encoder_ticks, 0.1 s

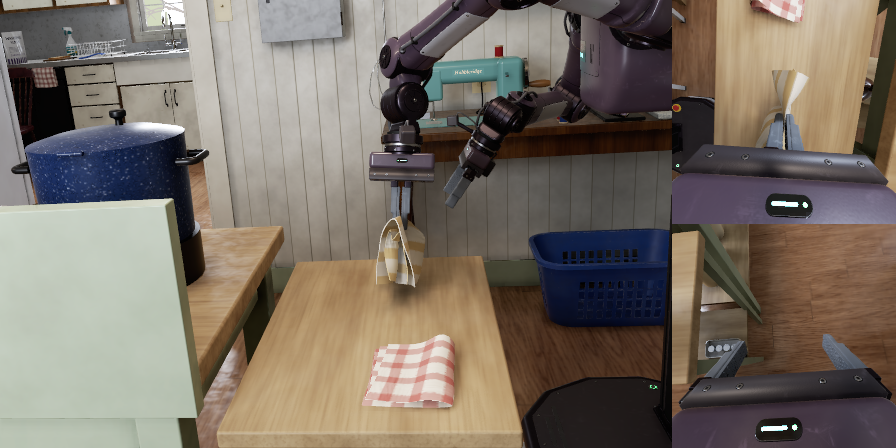R joints 0 44 -44 131 -6 -78 64, 404 -123 794, 56 0 -83, 0 -100 0, 110. L joints 111 34 -129 99 -74 1 62, 503 269 853, 8 30 -95, 100 1 8, 3. Torso joints 672. Camera 449 1464 1224, 13 -95 -29, -99 -11 -8
2047,2546,1550,3543,1982,1165,2779,110,3311,2438,583,3171,1203,2055,2749,3,672

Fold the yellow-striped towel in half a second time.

2047,2547,1549,3543,1982,1165,2780,110,3309,2497,558,3238,1241,1961,2771,0,672
